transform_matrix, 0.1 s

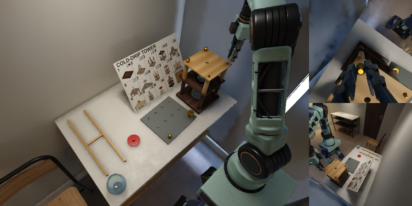R 379 -362 318, 0 -1 -100, -75 66 -1, 19. Base. Camera 79 401 914, 45 -41 -80, -67 -75 1
matrix: -0.658 -0.753 0.001 0.379 -0.753 0.658 -0.010 -0.362 0.007 -0.008 -1.000 0.318; gripper: 0.019
base: 0.000 0.000 0.000

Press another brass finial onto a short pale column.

matrix: -0.658 -0.753 0.002 0.382 -0.753 0.657 -0.010 -0.358 0.006 -0.008 -1.000 0.315; gripper: 0.009
base: 0.000 0.000 -0.001
